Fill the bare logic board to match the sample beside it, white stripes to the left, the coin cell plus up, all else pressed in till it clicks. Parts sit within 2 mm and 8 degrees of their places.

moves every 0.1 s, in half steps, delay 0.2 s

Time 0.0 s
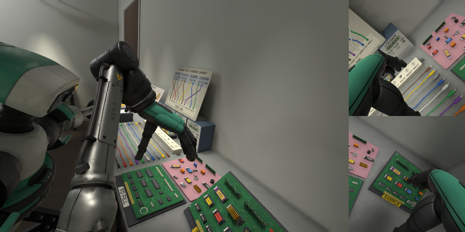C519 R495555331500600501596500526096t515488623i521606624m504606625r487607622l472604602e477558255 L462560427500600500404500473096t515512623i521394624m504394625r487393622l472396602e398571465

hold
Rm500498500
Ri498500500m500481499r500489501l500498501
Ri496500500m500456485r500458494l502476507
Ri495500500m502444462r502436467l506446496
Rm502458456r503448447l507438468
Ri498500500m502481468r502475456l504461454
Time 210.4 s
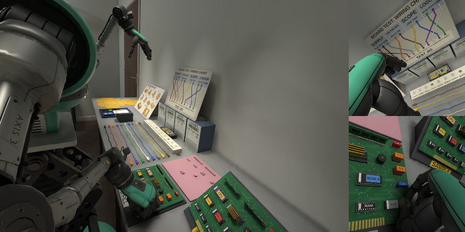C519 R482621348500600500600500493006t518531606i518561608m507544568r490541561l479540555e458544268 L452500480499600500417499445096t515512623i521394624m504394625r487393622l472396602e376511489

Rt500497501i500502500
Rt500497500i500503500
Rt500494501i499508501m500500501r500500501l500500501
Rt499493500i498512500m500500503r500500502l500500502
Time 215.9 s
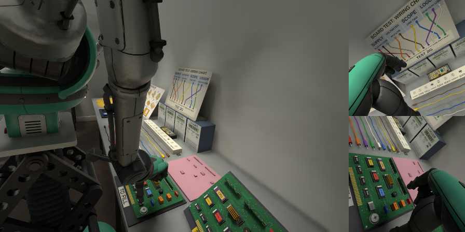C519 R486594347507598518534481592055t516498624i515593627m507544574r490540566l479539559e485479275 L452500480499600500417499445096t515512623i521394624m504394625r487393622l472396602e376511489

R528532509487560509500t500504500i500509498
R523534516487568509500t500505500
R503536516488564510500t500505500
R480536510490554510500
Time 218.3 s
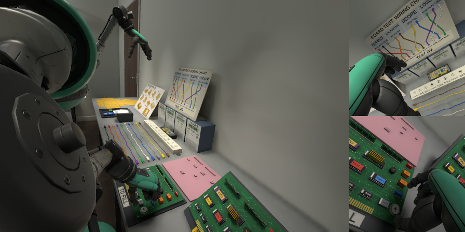C519 R482610349500600501590499543035t515519625i515594625m506544575r490540566l479539560e472520263 L452500480499600500417499445096t515512623i521394624m504394625r487393622l472396602e376511489

Ri500494500
Ri500495500
Rt500502500i500495500
R515492505t500502500i500495500
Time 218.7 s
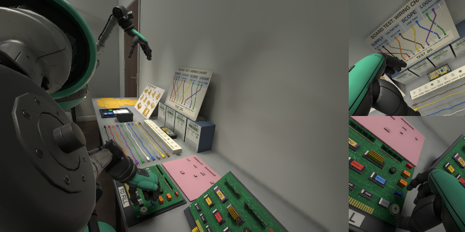C519 R482610349500600501590499543029t515521625i516587625m506544575r490540566l479539560e472520263 L452500480499600500417499445096t515512623i521394624m504394625r487393622l472396602e376511489

R530482510t500503500i500495500
R515496503498500500500t500503500i500495500
R480520492t500503500i499495500
R471534489498502500500t500504500i500495500
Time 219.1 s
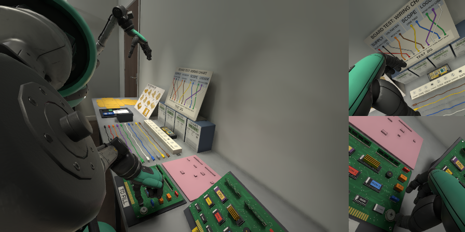C519 R486608350500600500590500543024t515524625i516582625m506544575r490540566l479539560e473519263 L452500480499600500417499445096t515512623i521394624m504394625r487393622l472396602e376511489

R486530492i500495500
R497518496t500504500i500495500
R500506500t500504500i500495500
Rt500504500i500495500
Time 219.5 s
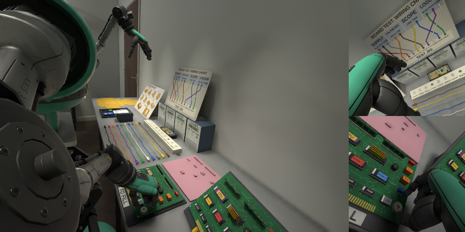C519 R483613348501600500591499542017t515527625i515576625m506544575r490540566l479539560e469524263 L451500480500600500417499445096t515512623i521394624m504394625r487393622l472396602e376511489

Rt500504500i500495500
Rt499504500i500495500
Rt499504500i500494500
Rt500505500
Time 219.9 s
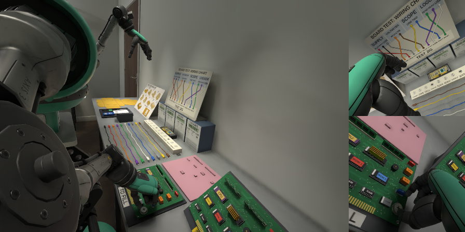C519 R483613349501600500591499542011t515532625i515574626m507544575r490540566l479539560e469524263 L452500480499600499417499445096t515512623i521394624m504394625r487393622l472396602e376511489

R497506496t500505500i500493500
Rt500505500i501492500
Rt500505500
Rt500505500i501490499
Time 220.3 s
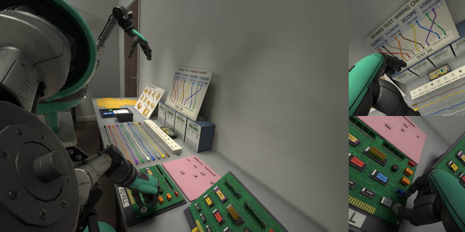C519 R483613349501600500591499542005t515538625i514573626m507544574r490540566l479539560e469524263 L452500481499600499417499445096t515512623i521394624m504394625r487393622l472396602e376511489

Ri501489499
hold
R497508496i501491499
R500510498500498502500i501494500
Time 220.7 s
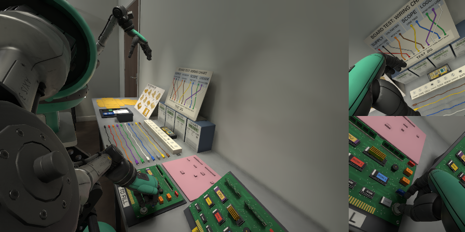C519 R482614348500600500591500542000t515542625i515564626m507544574r490540566l479539560e469525262 L452500480499600499417499445096t515512623i521394624m504394625r487393622l472396602e376511489

R498516498i501495500
R498514498i501495500
R500510498500500502500i500494500
R502506498t500501499i500497500
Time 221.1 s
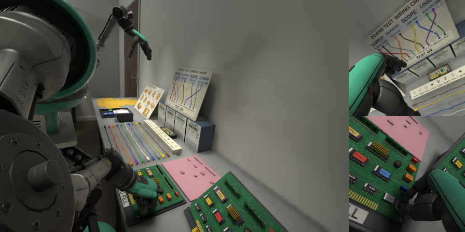C519 R482616348500600500590500543000t515542625i516558626m507544574r490540566l479539560e468526262 L452500480499600500417499445096t515512623i521394624m504394625r487393622l472396602e376511489

R501506494t501510496i501492496m500500498r500500499l500500499
R500506492t502518493i503485493m500500497r500500497l501500497
R500506492498500500500t503523490i504480490m500500497
Rm500500497r500500497
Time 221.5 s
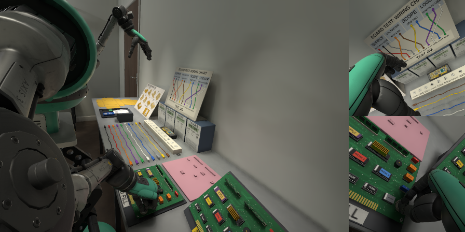C519 R482617348499600500590501543000t515541625i516557625m507544573r490541565l479539559e468525262 L452500481500600499417499445096t515512623i521394624m504394625r487393622l472396602e376511489

R501504494m500500497r500500497l501500497
Rm500500497
Rm500500497r500500497
Rm500500497r500500497l500500498
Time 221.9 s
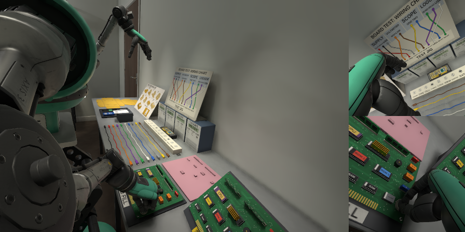C519 R482617348499600500590501543000t515542625i516557625m507544569r490540561l479539555e469525262 L451500481499600499417499445096t515512623i521394624m504394625r487393622l472396602e376511489

hold
Ri504480491m500500498l500500498
Rt501513494i502487494m500500501r500500501l500500501
Rt500498498i500499498m500500502r500500504l500500503
Rt499489500i499506500m499500508
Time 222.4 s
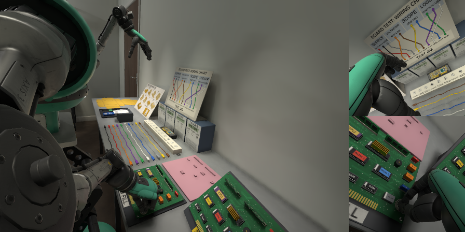C519 R482617348499600500590501543000t515542625i516557625m507544566r491540558l479539553e469525262 L452500481500600499417499445096t515512623i521394624m504394625r487393622l472396602e376511489

Rt499487500i499507500
Rt499487501i499508501r500500502l500500502
Rt500494500i499508501r500500502
Rt500499500i499506501l500500502
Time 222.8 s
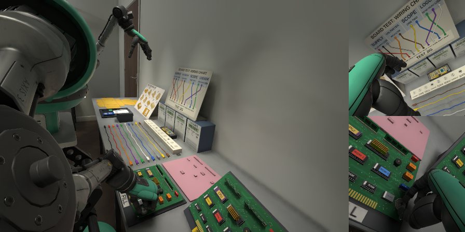C519 R482617347499600500590501543008t515530624i516562624m506544574r491540563l479539556e469525262 L452500480499600500417499445096t515512623i521394624m504394625r487393622l472396602e376511489

Rt500502500i499504501r500500502l500500502
Ri500499500
Ri500497500r499500502
R502498500t501507498i501492498m500499499r499500500
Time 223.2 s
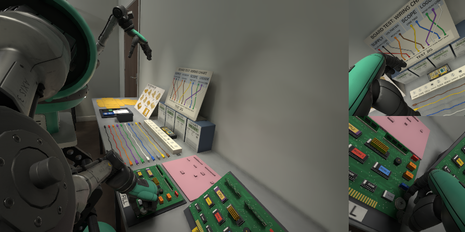C519 R482617347499600500590501543011t515529624i515567626m506544574r491540565l478539559e468525262 L452500480499600500417499445096t515512623i521394624m504394625r487393622l472396602e376511489

R502496500t502515496i502486496m500500497r500500498l501500498
R500492502t500499500i499500500m501500500r500500501l501500501
R500488500i499505502m500500501r500500501
R500482500
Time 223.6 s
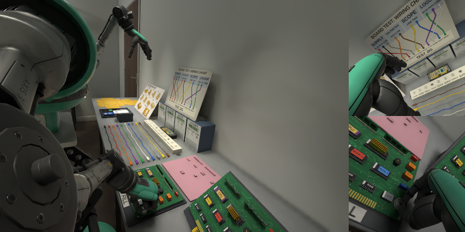C519 R483616347499600500590501543000t516539622i516557623m506544572r490540565l479539558e469524262 L452500480499600500417499445096t515512623i521394624m504394625r487393622l472396602e376511489

R502474500500498500500t500496501
R513466504502488498500
R525460503503478495500
R537456501507464493500
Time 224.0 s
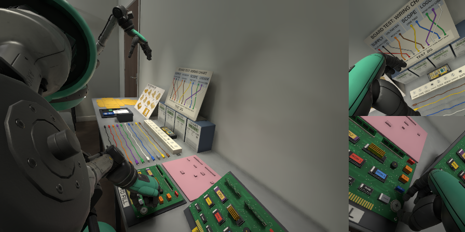C519 R483612347499600500590501544008t515530624i515564626m506544574r490540566l479539560e471521263 L452500480499600500417499445096t515512623i521394624m504394625r487393622l472396602e376511489

R536456497508452490500
R517454493510440490500
R492456489512434490500
R476460490513438491500e501416528
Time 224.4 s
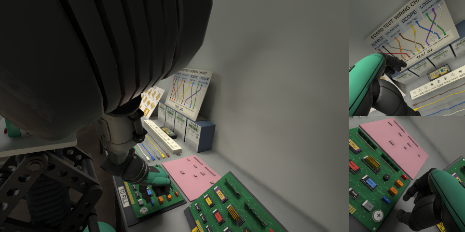C519 R490602347506600507569491572009t515530624i515564626m506544574r490540566l479539560e487492272 L452500480499600500417499445096t515512623i521394624m504394625r487393622l472396602e376511489

R473468497511448496500e492446514
R484476499510460498500e491466506
R498484500508472499500
R504494499504484499500
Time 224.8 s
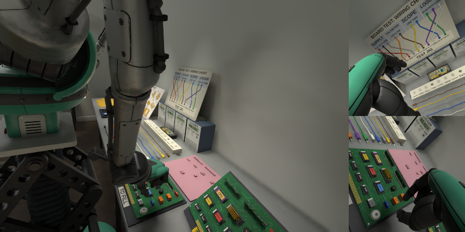C519 R486594346506598517536482592009t515530624i515564626m506544574r490540566l479539560e486478277 L451500480500600500417499445096t515512623i521394624m504394625r487393622l472396602e376511489

hold
hold
hold
hold
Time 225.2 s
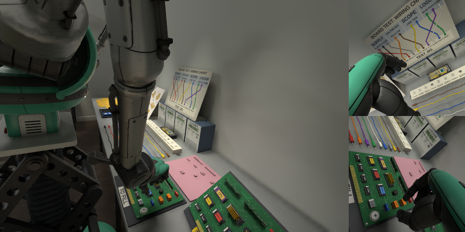C519 R486594346505598519529480594009t515530624i515564626m506544574r490540566l479539560e486477277 L452500480499600500417499445096t515512623i521394624m504394625r487393622l472396602e376511489

hold
hold
hold
hold
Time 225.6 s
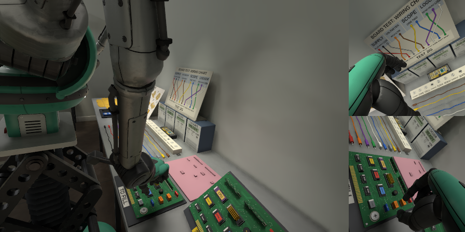C519 R486594346505598519529480594009t515530624i515564626m506544574r490540566l479539560e486477276 L452500480499600500417499445096t515512623i521394624m504394625r487393622l472396602e376511489

R498498500
hold
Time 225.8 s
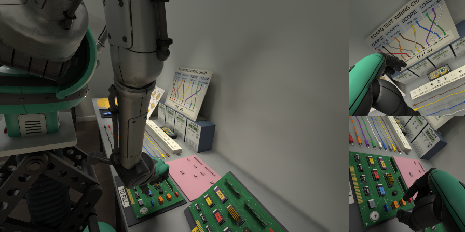C519 R486594346505598519529480594009t515530624i515564626m506544574r490540566l479539560e486477276 L452500480499600500417499445096t515512623i521394624m504394625r487393622l472396602e376511489

hold
hold
hold
hold
hold
R500500500
done
